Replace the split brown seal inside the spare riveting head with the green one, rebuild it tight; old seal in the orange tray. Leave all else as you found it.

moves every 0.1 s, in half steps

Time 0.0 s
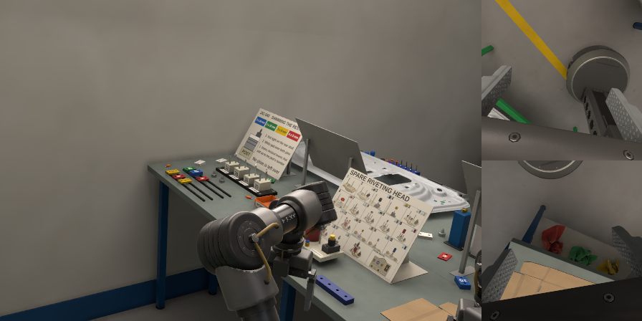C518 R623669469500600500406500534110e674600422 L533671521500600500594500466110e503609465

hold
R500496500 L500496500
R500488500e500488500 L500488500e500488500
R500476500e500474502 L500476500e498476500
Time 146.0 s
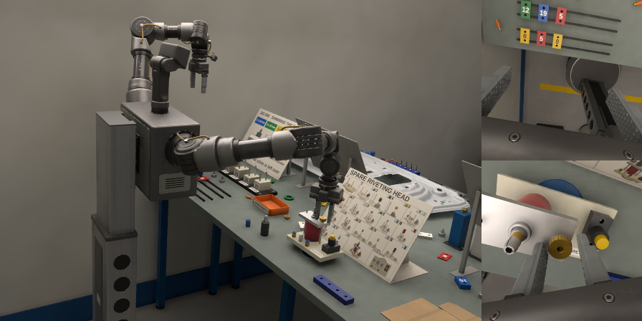C518 R587705712500600500583500444035e557618662 L458626871500600500548500412110e398563849

R498500500500620500500e500500500
R500500500500618500500
R500498500500618500500e500500500
R500500500500620500500e498494500
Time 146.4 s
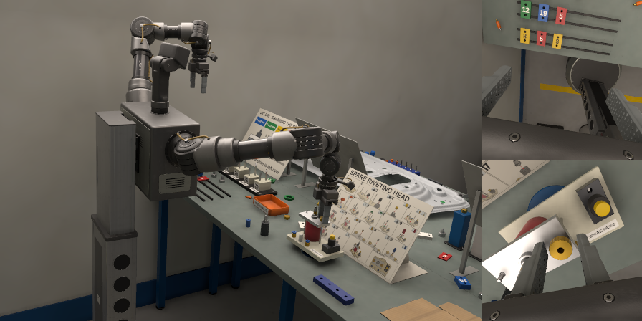C518 R587705712500600500523500403035e557618662 L458626871500600500548500412110e398564849

R500498500500620500500
R498500502500618500500e502506502
R498500500500620500500e500498502
R500500498500620500500e498492502
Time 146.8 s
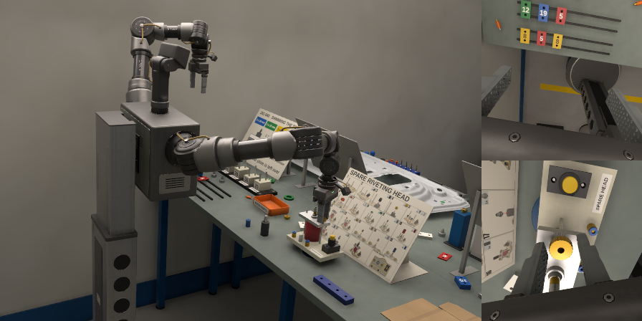C518 R587705712500600500435500424035e557618662 L458626871500600500548500412110e398564849

R500500500500620500500
R500500500500620500500e500502500
R500500500500620500500e500498500
R500500500500618500500
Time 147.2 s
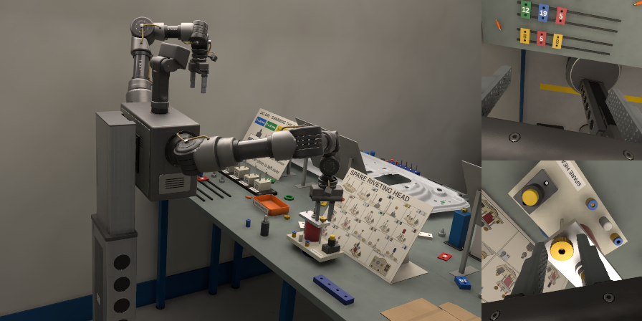C518 R587705712500600500401500489035e557618662 L458626871500600500548500412110e398564849

R500500500500620502500e500500500
R500500500500620502500e498496500
R500498500500620500500
R498500500500620500500e502508496
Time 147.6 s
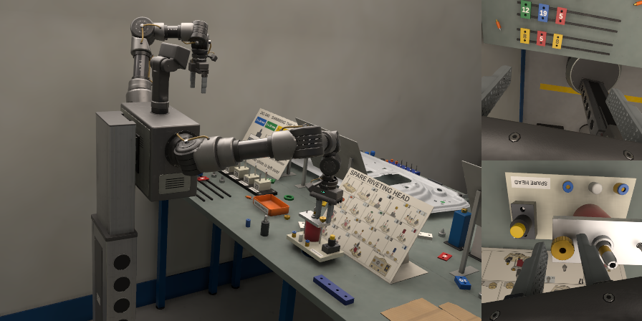C518 R587705712500600500434500575035e557618662 L458626871500600500548500412110e398564849

R500500498500610500483e500498500
R500500500500572500500
hold
hold
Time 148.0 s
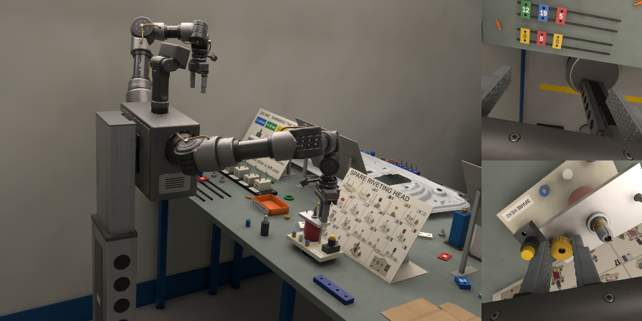C518 R587705712500600500480500598023e557618662 L458626871500600500548500412110e398563849

hold
hold
hold
R500500498500454500500e496486500
R500500498500406500500
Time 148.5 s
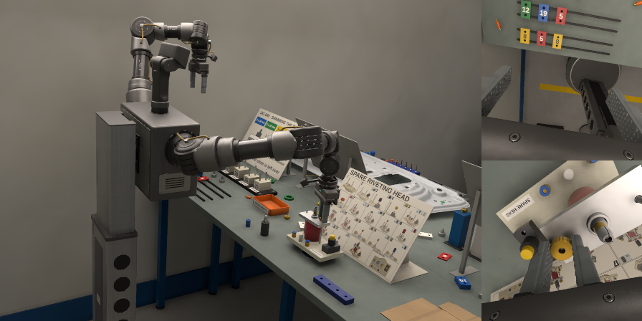C518 R587705712500600500478500598023e557617662 L458626871500600500548500412110e398564849

R500500498500382500500
R500500498500380500500
R500500498500380500500e495480507
R500500498500380500500
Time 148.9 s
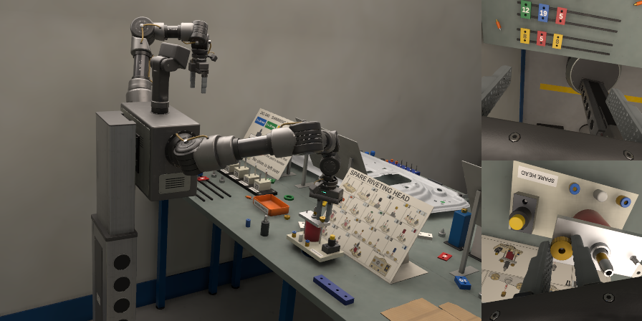C518 R587705712500600500409500542023e556614663 L458626871500600500548500412110e398564849

R500500498500380500500e498494500
R500500498500380500500
R500500498500380500500e502506498
R500500498500380500500
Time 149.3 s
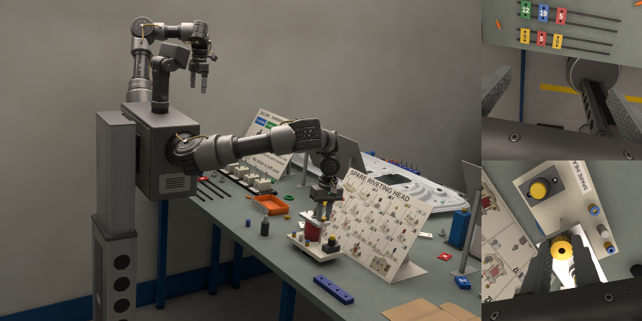C518 R587705712500600500409500459023e556613664 L458626871500600500548500412110e398564849

R500500498500382500500
R500500498500380500500e500502496
R498498498500380500500
R498498498500380500500
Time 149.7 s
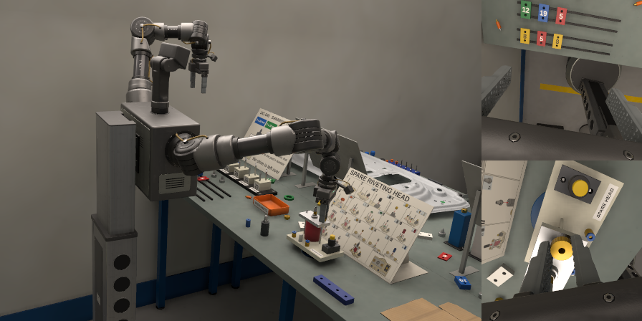C518 R587705712500600500470500405023e556614664 L458626871500600500548500412110e398564849

R498498498500380500500e500502496
R498498498500378500500
R498498498500380500500
R498498498500380500500e500500498
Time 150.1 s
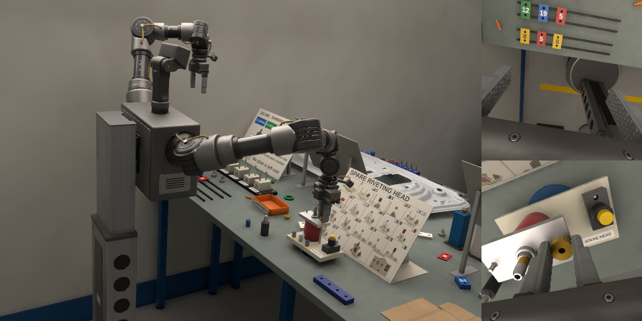C518 R587705712500600500552500414023e556613664 L458626871500600500548500412110e398564849

R498498498500380500500
R498498496500380500500e502506496
R500498496500382500500
R500498496500382500500
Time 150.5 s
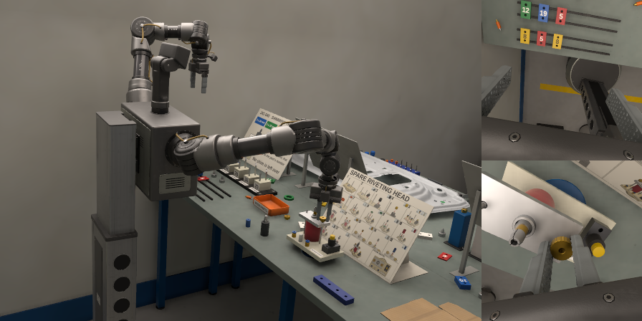C518 R587705712500600500598500483023e556614664 L458626871500600500548500412110e398563849

R500498496500382500500e500500498
R500498496500380500500
R500498496500380500500
R500498498500388500512
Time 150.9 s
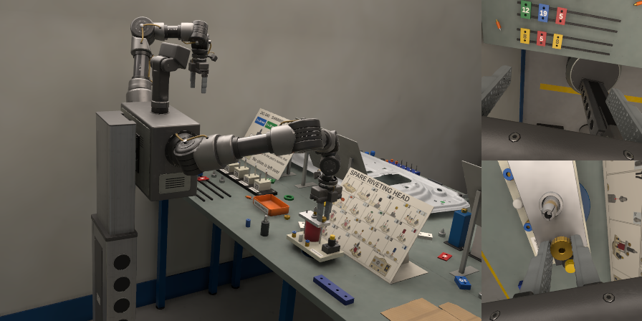C518 R587705712500600501579500562023e556613663 L458626871500600500548500412110e398563849

R500498498498428500500
R500500498498470500500
R500500498
R500500500500508500500
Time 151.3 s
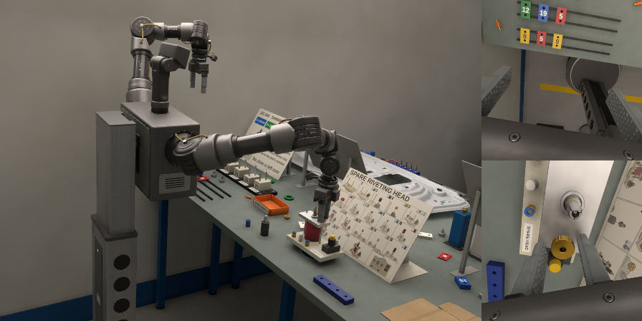C518 R587705712500600500555500584035e556612664 L458626871500600500548500412110e398563849

R500500500500544500500
R500500500500584500500
R500500500500606500500
R500500500500604500483e503514496
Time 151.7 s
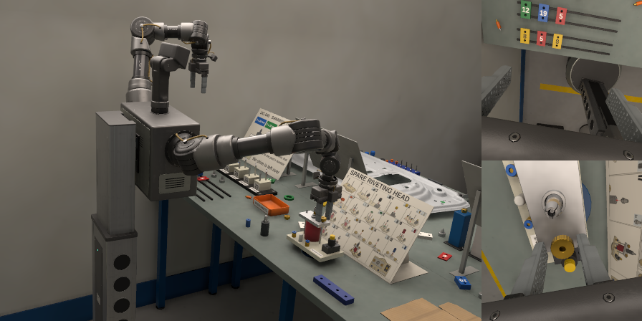C518 R587705712500600500588500548035e556614663 L458626871500600500548500412110e398563849

R500500500500568500500
hold
hold
R500500500
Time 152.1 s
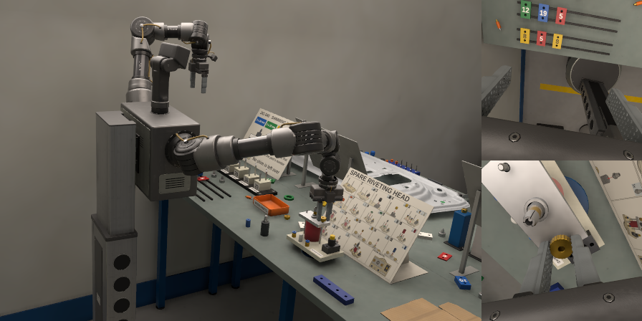C518 R587705712500600500598500520023e557615663 L458626871500600500548500412110e398563849

hold
hold
R500498500500456500500
R500496500500418500500
R500496500500432500500
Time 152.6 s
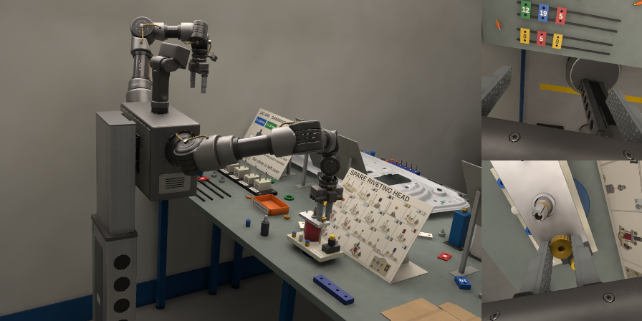C518 R587705712500600500592500539023e556614663 L458626871500600500548500412110e398563849

hold
hold
hold
R498484500
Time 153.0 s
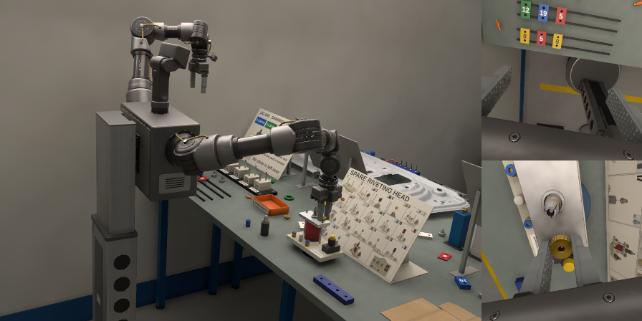C518 R587704712500600500582500557023e556614664 L458626871500600500548500412110e398563849

R498466500e492478499
R500454500e488468499
R498452502500498500500
R493448509500494500500
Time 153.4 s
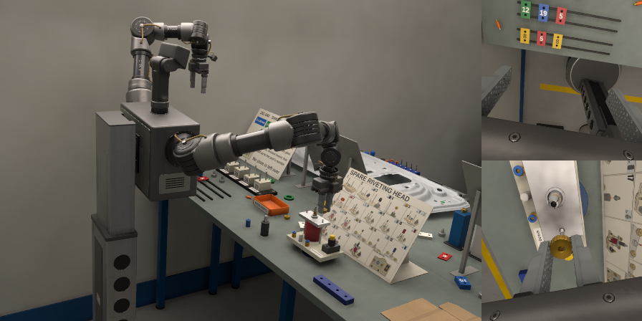C518 R587695712500600500582500557023e554608663 L458626871500600500548500412110e398564849

R483444522500490500500
R462460551500486500500
R441480578500484500500
R430496591500484500500
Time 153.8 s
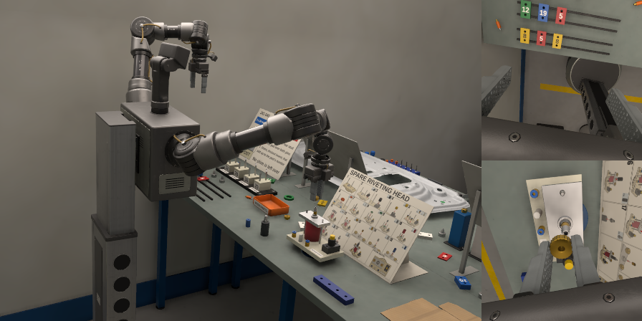C518 R578688724500600500576500565023e553603668 L458626871500600500548500412110e398564849

R429498595500484500500
R429500593500482502500e501486572
R429500593500482502500e497484577
R430500591500484500500
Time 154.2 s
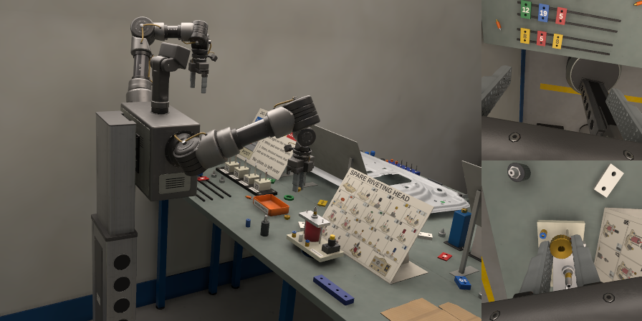C518 R563688743500600500567500574023e553600683 L458626871500600500548500412110e398563849

R429502593500482500500
R430508591500482500500
R430518591502480502500
R434536586502478502500
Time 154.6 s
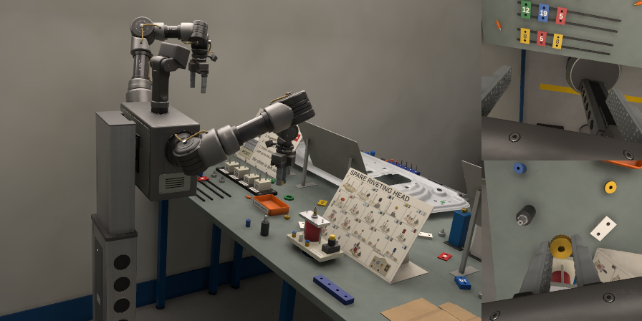C518 R549691761500600500557500582023e551600701 L458626871500600500548500412110e398563849

R441556578502478500500
R453578562500478500500
R465594546500478500500e500556566
R479608527500478500500e504564552
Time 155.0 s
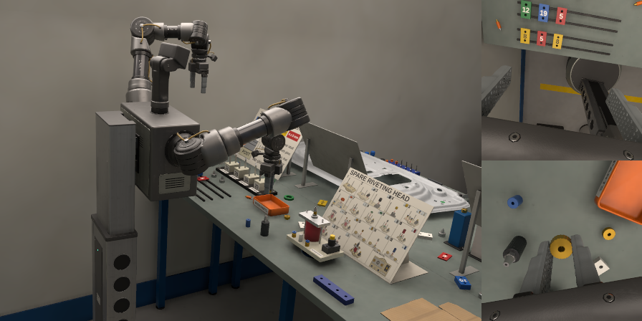C518 R540708773500600499543501590023e550610717 L458626871500600500548500412110e398564849

R490612513502482500500
R497606504502488500500
R500598500502492500500
R502582498
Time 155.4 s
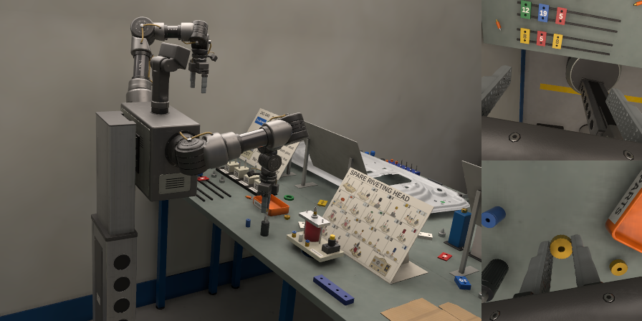C518 R539729774499600500535500594023e552624724 L458626871500600500548500412110e398564849

R500568500
R500544500
R500524500
R500508498
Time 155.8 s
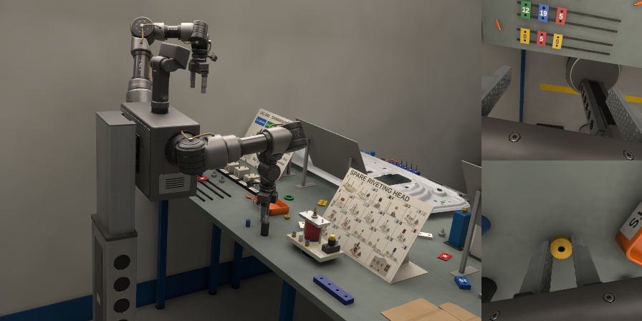C518 R539737774500600500535500594023e552632726 L458626871500600500548500412110e398564849

hold
hold
hold
R500500500500500500519
hold
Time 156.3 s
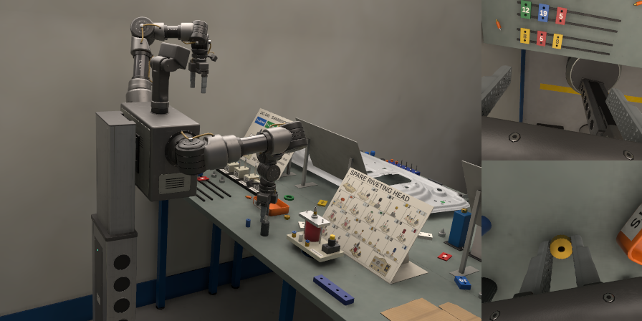C518 R539737774500600500535500594023e553633726 L458626871500600500548500412110e398564849

hold
hold
R500488500
R500468500500502500500
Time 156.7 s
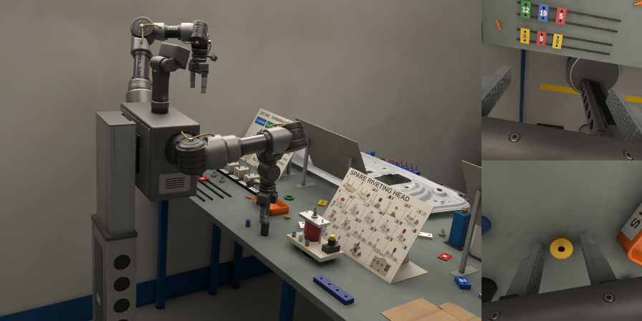C518 R539737774500600500535500594042e552632726 L458626871500600500548500412110e398564849

R500438500500506500500
R500408500500512500500
R502390496500516500500
R505384493500520500500
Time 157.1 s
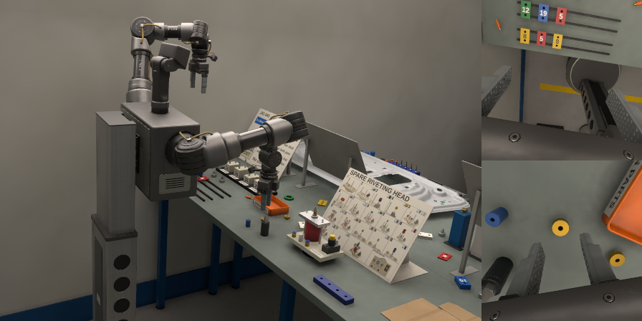C518 R539723774500600501541499591042e552620722 L458626871500600500548500412110e398564849

R512386482500522500500e489418461
R524390469498524500500
R538406451498524500500
R551422436500526500500
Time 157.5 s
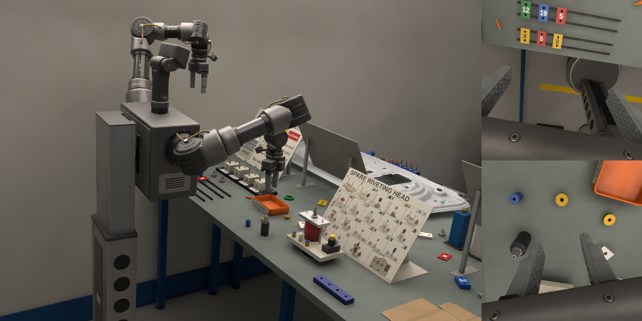C518 R542700770501600500554500584042e551605711 L458626871500600500548500412110e398564849

R561446420500524502533
R568468413500522502500
R574484409498522500500
R575494406498520500500
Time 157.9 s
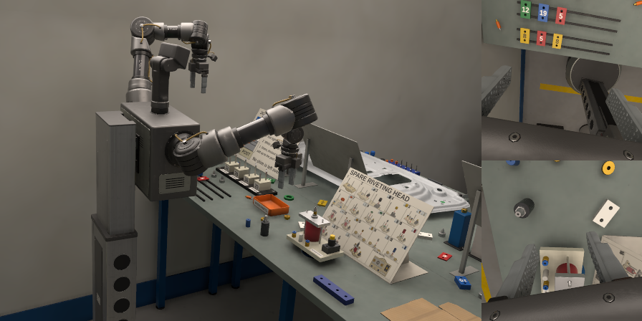C518 R557690751500600501569500572063e553602692 L458626871500600500548500412110e398564849

R573498407498520500500e504502419
R573500407500518500500e501502421
R571502407500518498500
R571506407500520498500
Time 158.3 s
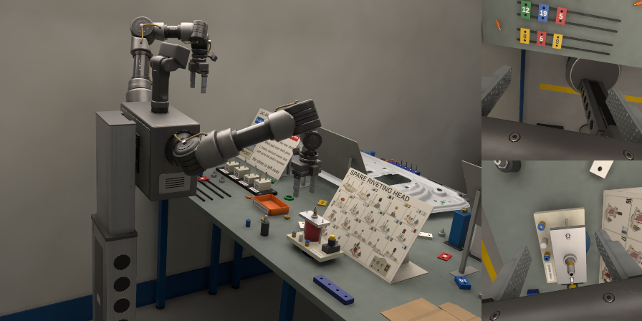C518 R573690733500600500578500562075e554603676 L458626871500600500548500412110e398563849

R558522427500518500500
R537548455500514500500
R516564482498510498500
R503566496
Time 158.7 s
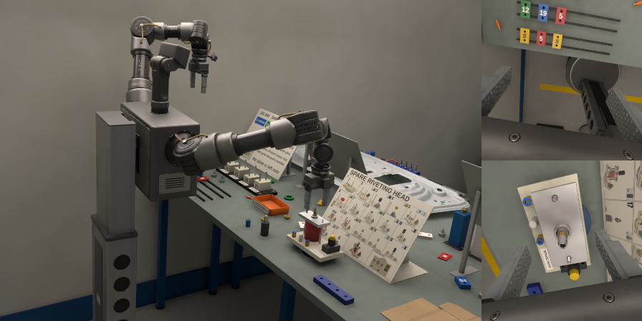C518 R581698722500600500584500554075e556609669 L458626870500600500548500412110e398563849

R500558502
R500550500
R500536500
hold
